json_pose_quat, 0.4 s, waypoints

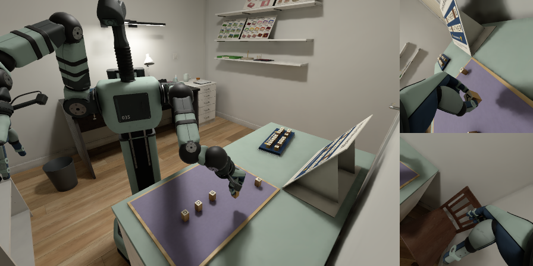R 483 -294 302, 0 0 -100, 100 0 0, 81, tips 13 -10 103, 18 89 104, 3 90 105, -11 90 102. L 567 284 84, 0 0 -100, 36 -93 0, 7, tips 13 -25 104, 13 -52 105, 5 -38 53, -9 -36 47. Base. Camera 982 -11 561, -83 32 -45, 37 93 -1
{"right": {"position": [0.483, -0.294, 0.302], "rotation": [0.002, -0.707, -0.707, 0.000], "gripper": 0.081, "thumb": [0.013, -0.010, 0.103], "index": [0.018, 0.089, 0.104], "middle": [0.003, 0.090, 0.105], "ring": [-0.011, 0.090, 0.102]}, "left": {"position": [0.567, 0.284, 0.084], "rotation": [0.002, -0.984, -0.181, 0.000], "gripper": 0.007, "thumb": [0.013, -0.025, 0.104], "index": [0.013, -0.052, 0.105], "middle": [0.005, -0.038, 0.053], "ring": [-0.009, -0.036, 0.047]}, "base": [0.000, 0.000, 0.000]}

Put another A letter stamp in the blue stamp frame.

{"right": {"position": [0.482, -0.292, 0.302], "rotation": [0.001, -0.707, -0.707, 0.000]}, "left": {"position": [0.516, 0.415, 0.090], "rotation": [0.000, -0.999, 0.045, 0.000], "gripper": 0.000, "thumb": [0.014, -0.042, 0.098], "index": [0.015, -0.036, 0.099], "middle": [0.005, -0.037, 0.053]}}
